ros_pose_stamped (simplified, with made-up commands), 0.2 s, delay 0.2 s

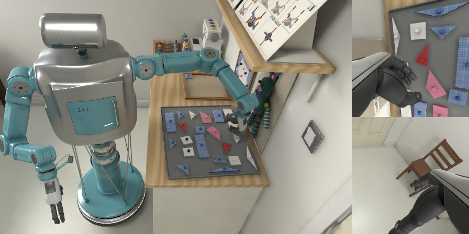R 422 -185 46, 0 0 -100, 100 0 0, 96, tips 15 -12 123, 21 106 124, 4 106 125. L 261 625 142, -72 -22 -66, -49 -52 70, 27, tips 15 -25 124, 24 -68 125, 6 -68 126. Base. Camera 1007 38 986, -69 28 -67, 32 95 6
right_pose: {position: {x: 0.4224, y: -0.1849, z: 0.0462}, orientation: {x: 0.707, y: 0.707, z: -0.001, w: 0.000}}
right_gripper: {position: 0.0960}
right_thumb: {thumb_x: 0.0150, thumb_y: -0.0120, thumb_z: 0.1231}
right_index: {index_x: 0.0212, index_y: 0.1056, index_z: 0.1243}
right_middle: {middle_x: 0.0040, middle_y: 0.1063, middle_z: 0.1253}
left_pose: {position: {x: 0.2611, y: 0.6252, z: 0.1423}, orientation: {x: 0.819, y: -0.401, z: -0.301, w: 0.280}}
left_gripper: {position: 0.0273}
left_thumb: {thumb_x: 0.0149, thumb_y: -0.0255, thumb_z: 0.1243}
left_index: {index_x: 0.0237, index_y: -0.0676, index_z: 0.1251}
left_middle: {middle_x: 0.0059, middle_y: -0.0679, middle_z: 0.1256}
base: {forward: 0.0000, left: 0.0000, turn_left: 0.000}

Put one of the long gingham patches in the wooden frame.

right_pose: {position: {x: 0.4224, y: -0.1849, z: 0.0466}, orientation: {x: 0.707, y: 0.707, z: 0.000, w: 0.000}}
left_pose: {position: {x: 0.3144, y: 0.5619, z: 0.1219}, orientation: {x: 0.741, y: -0.557, z: -0.230, w: 0.296}}
left_thumb: {thumb_x: 0.0149, thumb_y: -0.0256, thumb_z: 0.1243}
left_index: {index_x: 0.0237, index_y: -0.0677, index_z: 0.1258}
base: {forward: -0.0001, left: 0.0000, turn_left: 0.000}
